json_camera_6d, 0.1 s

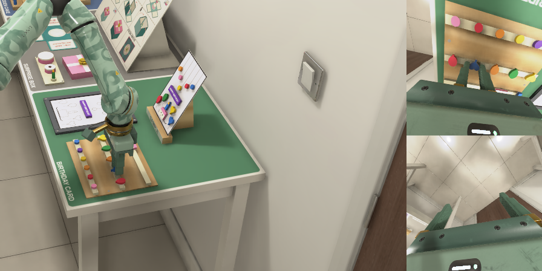R -159 398 943, -10 80 60, 14 -58 80, 110. L -225 81 1687, -10 80 59, -38 -58 72, 23. Base. Camera 1941, 10 -80 -60
{"right": {"position": [-0.159, 0.398, 0.943], "rotation": [-0.985, -0.164, 0.050, 0.137, -0.582, 0.801], "gripper": 0.110}, "left": {"position": [-0.225, 0.081, 1.687], "rotation": [-0.921, 0.146, -0.362, -0.376, -0.580, 0.723], "gripper": 0.023}, "base": [0.000, 0.000, 0.000]}

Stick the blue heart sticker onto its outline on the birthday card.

{"right": {"position": [-0.158, 0.398, 0.943], "rotation": [-0.985, -0.164, 0.050, 0.137, -0.582, 0.801], "gripper": 0.110}, "left": {"position": [-0.224, 0.076, 1.683], "rotation": [-0.921, 0.147, -0.361, -0.376, -0.580, 0.723], "gripper": 0.018}, "base": [0.000, 0.000, 0.000]}
